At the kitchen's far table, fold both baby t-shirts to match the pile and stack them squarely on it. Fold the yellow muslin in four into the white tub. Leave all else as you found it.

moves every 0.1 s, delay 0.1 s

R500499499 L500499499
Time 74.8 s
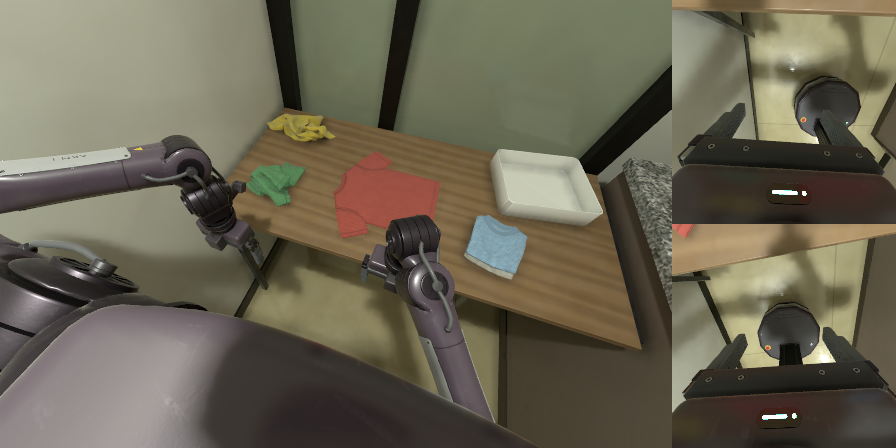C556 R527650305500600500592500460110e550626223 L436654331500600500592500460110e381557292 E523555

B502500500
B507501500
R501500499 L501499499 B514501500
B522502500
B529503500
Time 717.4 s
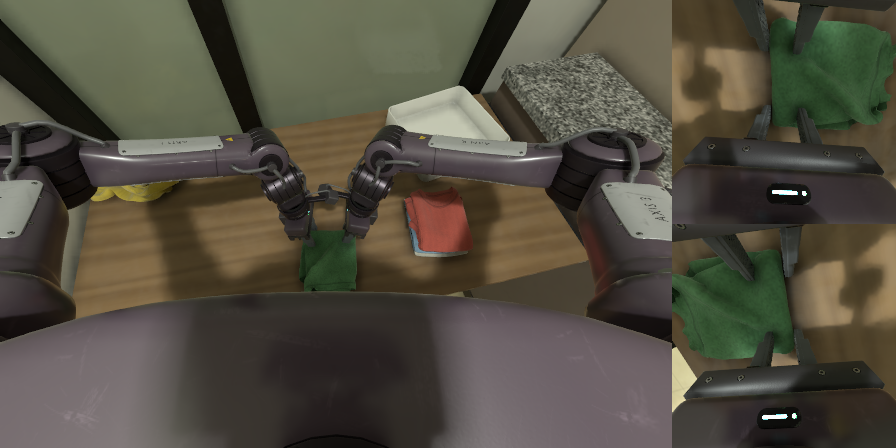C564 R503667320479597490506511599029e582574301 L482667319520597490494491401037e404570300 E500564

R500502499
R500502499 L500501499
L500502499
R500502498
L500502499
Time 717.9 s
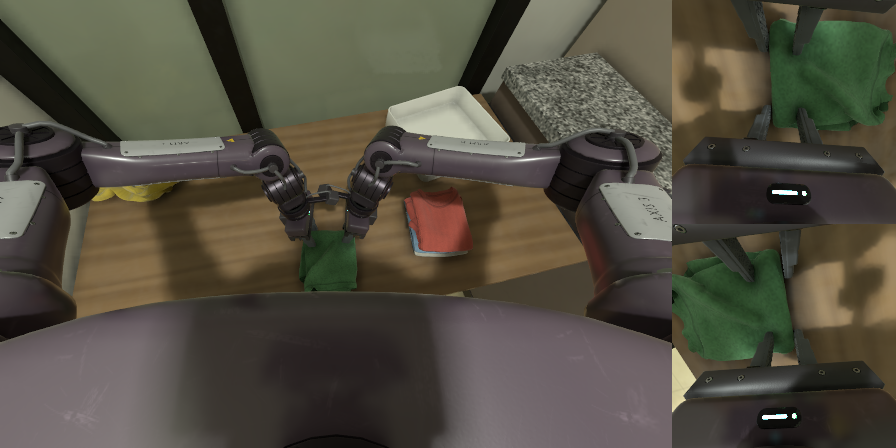C564 R503667320479597490506512599029e582574301 L482668319520597490494491401037e405570300 E500564

hold
R500502499
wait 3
R500502498500500500495 L501501499500500500493
L501502498
R499502497501500500490 L500502497501500500490
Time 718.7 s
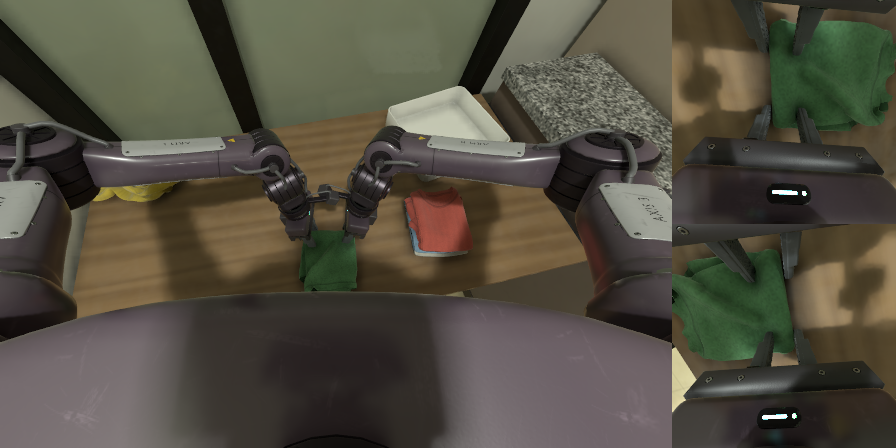C564 R503667320479597490506512599029e582574301 L482668319520597489494490401037e405571300 E500564

L500502496
R500503498500500500495 L500502497500500500491
R500503498 L500502497500500500500
R500503497500501500494 L499502498501499500494
L499502497
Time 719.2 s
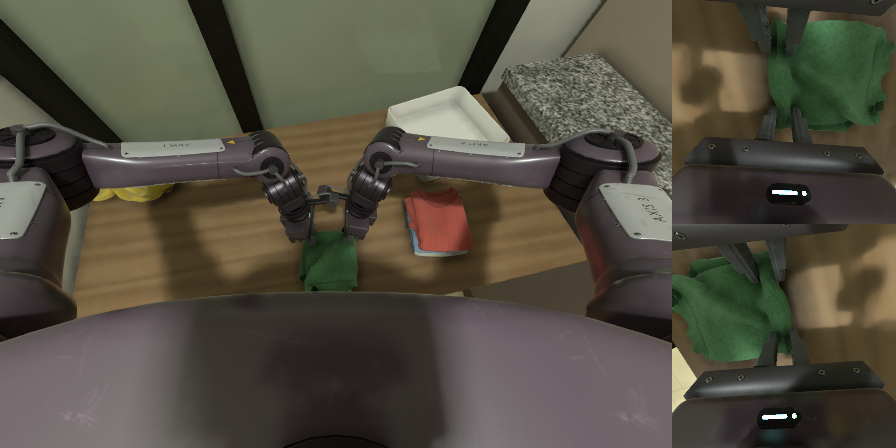C564 R503667320479597490506512599014e582575301 L482668317520597490494491401016e404571300 E500564

R501502497500500500495 L500502497500500500493
L500503497
R500503497500500500496 L499503497500500501495
L499502496
R500503496 L499502496500500500495
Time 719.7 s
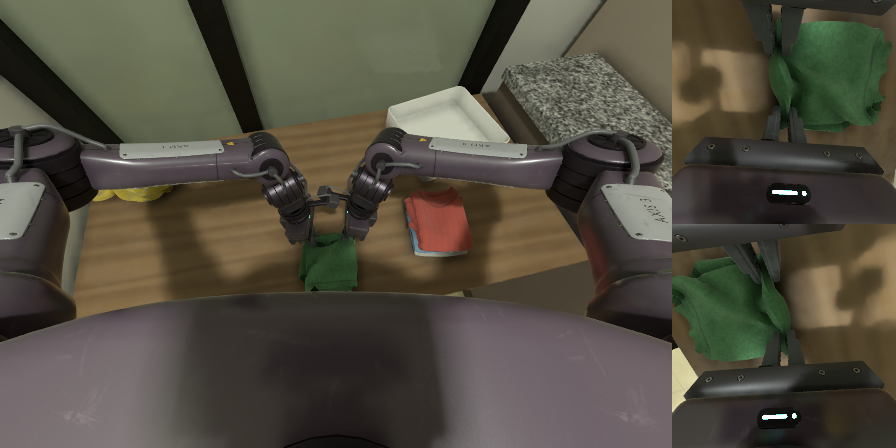C564 R503667319478597490506512599008e583575301 L482668316520597490494491401010e404571300 E500564

L499503496500500500495
R500502496 L499502496500500500495
hold
R501503497
hold
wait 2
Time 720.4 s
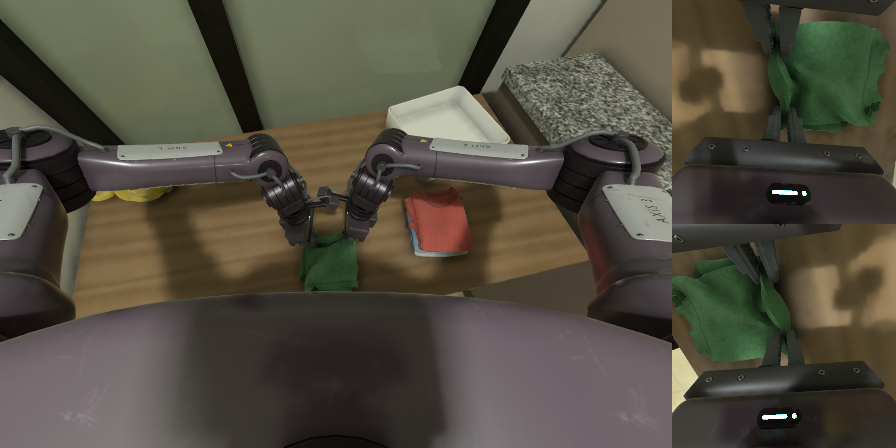C564 R503667318478597490506511599008e583575301 L482667316521597490495491401009e404571299 E500564

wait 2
R501500497501498499500 L499499498500499501500
R501498497501496499500 L499496498501497501500
R501496497501495499500 L499493498501495501500
R500493497501495500500 L499491498501495500500
R500491497502495500500 L499489499501495500500
R500489497502494500500 L500487499501495500500
